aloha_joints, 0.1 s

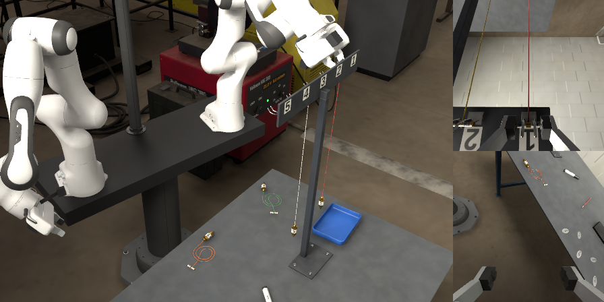R joints -51 1 0 152 59 55 4, 372 -578 164, 47 54 -70, 88 -31 35, 80. L joints 11 5 6 90 -34 42 45, 750 198 624, 76 16 -63, -20 98 0, 29. Camera 1590 -915 1259, -63 52 -57, 63 77 1
[0.193, 0.093, 0.100, 1.574, -0.598, 0.732, 0.790, 0.36, -0.884, 0.022, 0.000, 2.652, 1.027, 0.964, 0.062, 1.00]

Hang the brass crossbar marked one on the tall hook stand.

[0.193, 0.093, 0.100, 1.574, -0.597, 0.732, 0.789, 0.57, -0.884, 0.022, 0.000, 2.652, 1.026, 0.964, 0.062, 1.00]
